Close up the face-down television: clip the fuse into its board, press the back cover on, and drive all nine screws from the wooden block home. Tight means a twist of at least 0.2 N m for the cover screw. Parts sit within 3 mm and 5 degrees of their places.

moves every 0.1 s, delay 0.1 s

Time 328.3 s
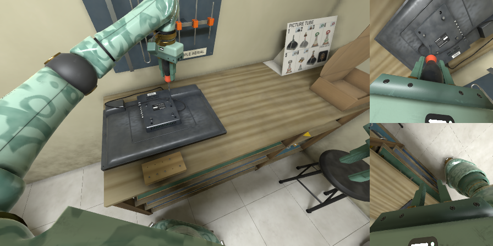C553 R591576271500600500480500402030e636535215 L483578362497600501430497571035e435545313 E511553

L500500501499539500500
L500497500500512500500
L499496499501479500500
L500496498501453500500
L500497499500441500500e497487500
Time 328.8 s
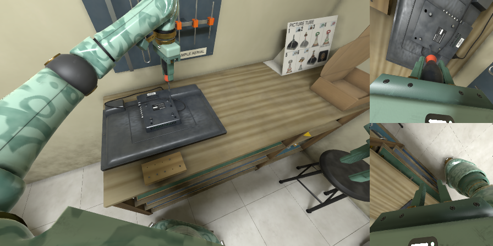C553 R591575270500600500480500402030e636535214 L483577362497600500431497572035e435543313 E511553

L500499499500439500500
L500499499500438500500
L500499499501439500500
L500499499501438500500
L500499499500439500500
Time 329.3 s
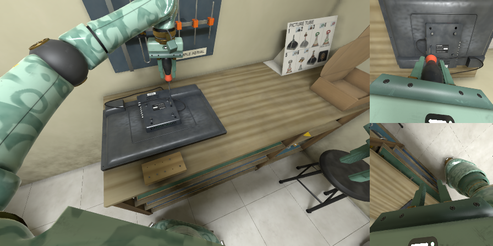C553 R591575271500600500480500402030e636535214 L483577362498600498405498469035e433536313 E511553

L500498499500439500500
L500499499500438500500
L501499499500439500500
L500499500500439500500
L500499500500438500500
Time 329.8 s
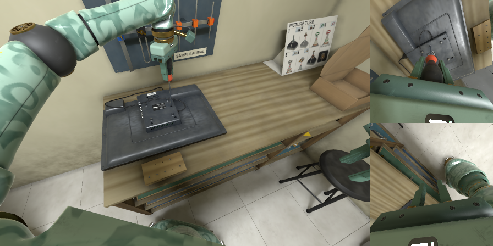C553 R591575271500600500480500402030e636535214 L484577362502600498485498401035e430530313 E511553

L500499500500439500500
L500499500500439500500
L500499500500439500500
L500499500500439500500
L500498500500439500500e500484497
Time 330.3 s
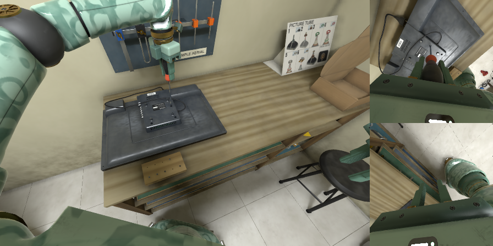C553 R591575271500600500480500402030e636535214 L484577362503600500582498443035e429523312 E511553

L500499500500439500500
L500499499500439500500
L499499499500438500500
L499499500501439500500e505483496
L499499500501439500500
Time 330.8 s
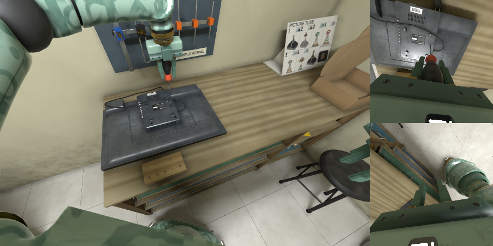C553 R591575271500600500480500402030e636535214 L483577362501600503588498548035e431515310 E511553

L500498499500438500500
L499499499500439500500
L499499500500442500500
L499500499500463500500
L500500499
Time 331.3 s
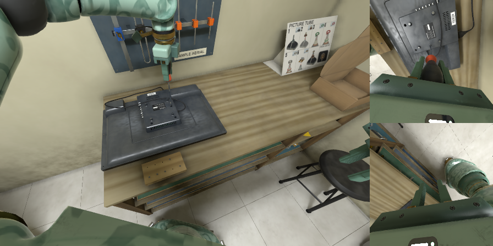C553 R591576271500600500480500402030e635535214 L483577362498600502509498600035e435509309 E511553

L500502499
L500502500
L500502499500500500500
hold
L500500499
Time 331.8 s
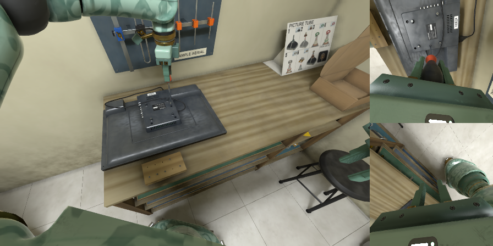C553 R592576271500600500480500402030e636535214 L483578362498600502507498600035e435509309 E511553

hold
hold
L500502500
L500504500
L500505500500515500500
L500505500500539500500
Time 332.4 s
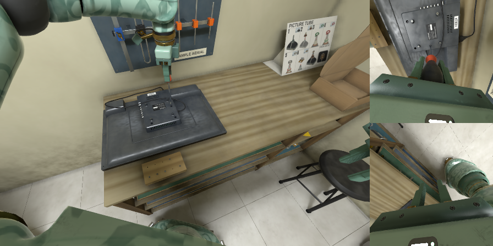C553 R592576271500600500480500402030e636536215 L483578362498600502508498600035e435510310 E511553

L500505500500557500500
L500505500500562499500
L500505500499563499500
L500505500499562499500
L501505500500562500500e494516503
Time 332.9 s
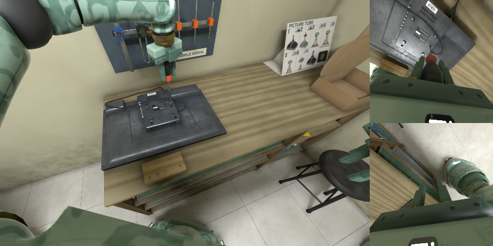C553 R592576271500600500480500402030e636536214 L484578362501600503588498547035e430518311 E511553

L500505500500562499500e495515503
L500505500500563499500
L500505500499563499500
L500505500500563499500
L500505499500563499500
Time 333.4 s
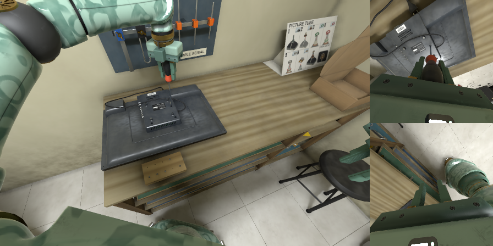C553 R592576271500600500480500402030e636535214 L484578362502600500582498443035e429525313 E511553

L500505499500564499500
L500505500499563499500
L500505500499563499500
L500505499500562499500
L500505499500562499500
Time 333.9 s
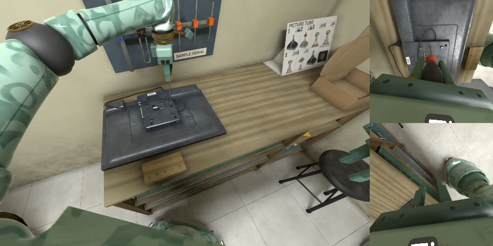C553 R591576271500600500480500402030e635535214 L484578362501600498485498401035e431532313 E511553

L499505500499563499500
L499505500499563499500
L499505500500563499500
L500505500500563499500
L500505500500563499500
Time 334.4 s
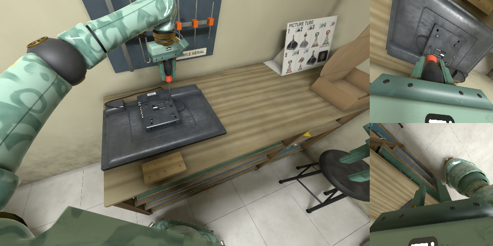C553 R592576271500600500480500402030e636535215 L483578362498600498405498469035e434539314 E511553

L500505500500562499500
L499505500500562499500
L499505501499563499500
L500505501499562500500
L500502501500548500500
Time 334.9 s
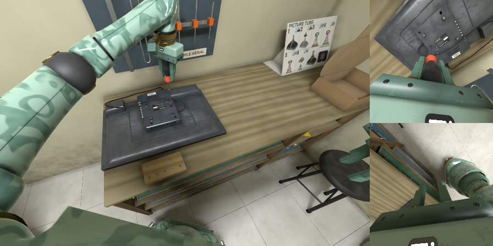C553 R591576271500600500480500402030e636535214 L483578362497600500430498571035e436545313 E511553

L500498500500523499500e497500500
L499496500500492499500
L500496499500463500500
L500497499500445500500
L500498499501440500500
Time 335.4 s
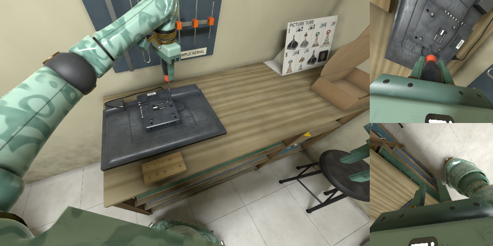C553 R591575270500600500480500402030e636535214 L483577362497600499427498569035e435541313 E511553

L499499499501438500500
L500499499500438500500
L500499499500439500500
L500499499500439500500
L500499499500439500500
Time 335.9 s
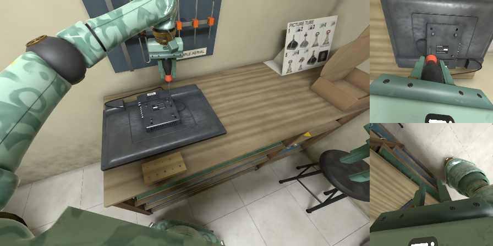C553 R591575270500600500480500402030e635535214 L483577362499600497406498465035e432534313 E511553

L500498499500439500500
L501499499500439500500
L500499500500439500500
L500499500500439500500
L500499500500440500500
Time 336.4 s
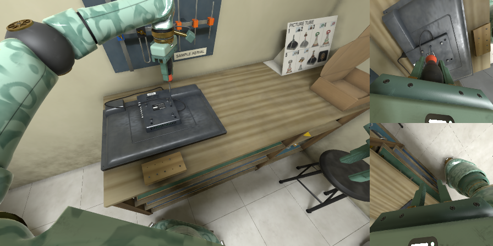C553 R591575270500600500480500402030e636535214 L483577362502600498489498401035e430528313 E511553

L500499499500439500500
L500499500500440500500
L500499500500439500500e499484497
L500499500500439500500
L500498500500439500500
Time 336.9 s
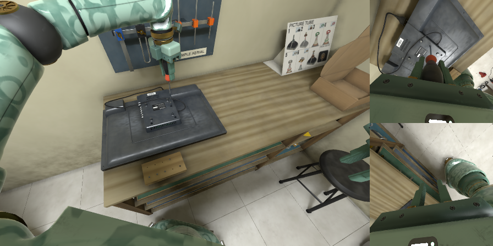C553 R591575270500600500480500402030e636535214 L484577362503600501584498445035e429521311 E511553

L500499499500438500500
L499499500500438500500
L499499500500439500500e506484496
L499499500500439500500
L499498499500439500500e505493499
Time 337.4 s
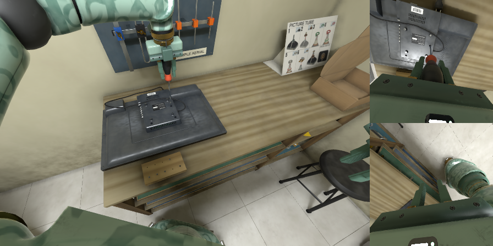C553 R591576271500600500480500402030e636535214 L483577362501600503586498551035e432513310 E511553

L499499499500439500500
L499500499500440500500
L500499499501454500500
L500499499501478500500
L500501500
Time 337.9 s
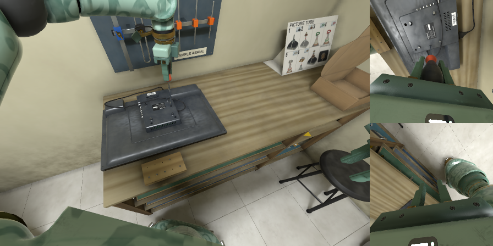C553 R591575270500600500480500402030e635535214 L483577362499600503508498600035e434509309 E511553

L499503500
hold
hold
hold
L500499500499500501500
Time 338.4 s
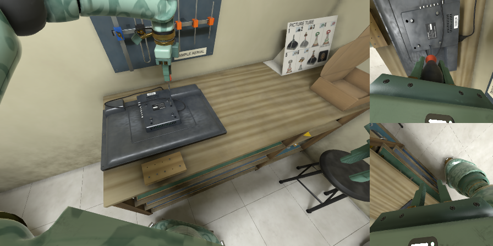C553 R591575270500600500480500402030e636535214 L483577362499600503507497600035e434510309 E511553

L501497500
L500497499
L499499498
L498501498
L499502499
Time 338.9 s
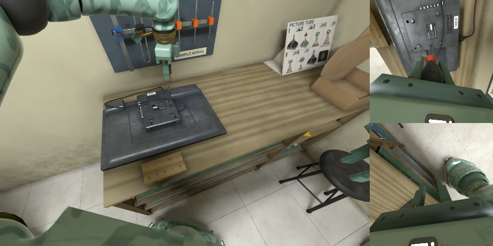C553 R591575270500600500480500402030e636535214 L483577362498600502507498600035e435510309 E511553

L500502500
hold
hold
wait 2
L500502500
L500504500500504500500
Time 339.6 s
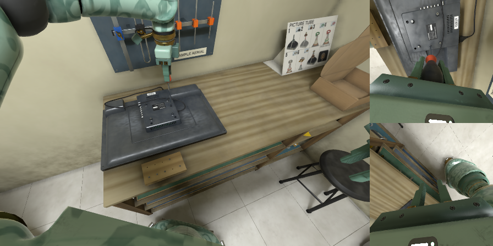C553 R591575270500600500480500402030e636535214 L483578362498600502507498600035e435510309 E511553

L500505500500524500500
L500505500500547500500
L500505500500560499500
L500505500499562499500
L500505500499562499500
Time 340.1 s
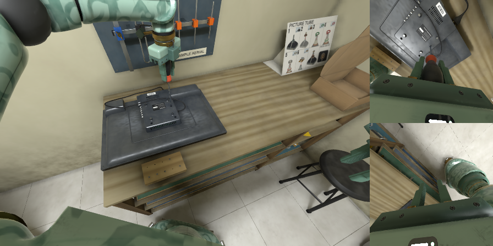C553 R591575270500600500480500402030e636535214 L483578362500600503575498567035e431516311 E511553

L500505500500562499500e492516503
L500505500500563499500e493515502
L501505500500563499500
L501505500500562500500
L500505499500563500500
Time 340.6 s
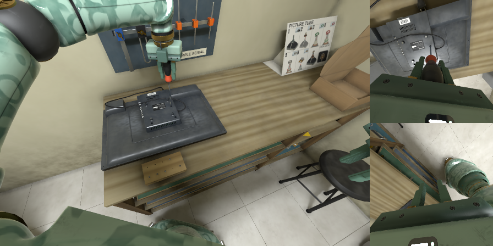C553 R592576271500600500480500402030e636535214 L484578362502600501593499464035e429523312 E511553

L500505499499563499500
L499505499499563499500
L500505499499563499500
L500505499499563499500
L500505499499562499500
